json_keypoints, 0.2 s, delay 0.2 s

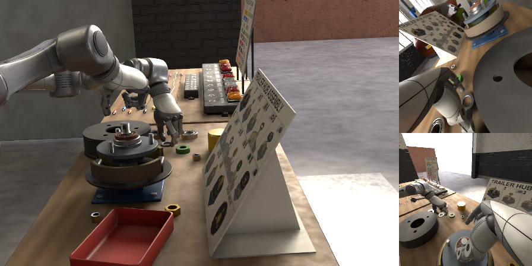R 594 2 207, -27 51 -82, 89 47 0, 40, tips 12 12 134, 16 90 135, 7 47 80, -11 44 71. L 661 325 7, 0 0 -100, -51 86 0, 29, tips 14 -19 122, 16 -83 123, 7 -47 79, -11 -44 70. Base. Camera 789 -1104 487, -2 95 -30, 100 1 -4
{"right": {"points": [626.1, -58.3, 305.8, 567.1, -11.7, 207.5, 620.5, 16.4, 207.3], "thumb": [12.3, 12.1, 134.0], "index": [16.1, 89.9, 135.2], "middle": [6.9, 47.2, 79.9], "ring": [-11.1, 43.5, 71.0]}, "left": {"points": [661.2, 325.0, 127.1, 648.4, 346.5, 7.1, 673.4, 303.9, 7.0], "thumb": [14.5, -19.1, 122.5], "index": [16.3, -82.8, 123.3], "middle": [7.1, -46.7, 78.6], "ring": [-10.7, -43.8, 69.6]}, "base": [0.0, 0.0, 0.000]}

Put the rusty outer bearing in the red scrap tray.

{"right": {"points": [625.8, -58.7, 284.6, 566.7, -12.2, 186.3, 620.3, 16.0, 186.1], "thumb": [12.8, 12.4, 134.0], "index": [16.2, 90.0, 134.9], "middle": [6.9, 47.3, 80.2], "ring": [-11.1, 43.4, 70.8]}, "left": {"points": [661.0, 324.8, 147.6, 648.1, 346.2, 27.6, 673.2, 303.5, 27.6], "thumb": [14.4, -18.6, 122.5], "index": [16.1, -82.6, 123.4], "middle": [7.1, -46.7, 80.2], "ring": [-10.7, -43.4, 71.0]}}
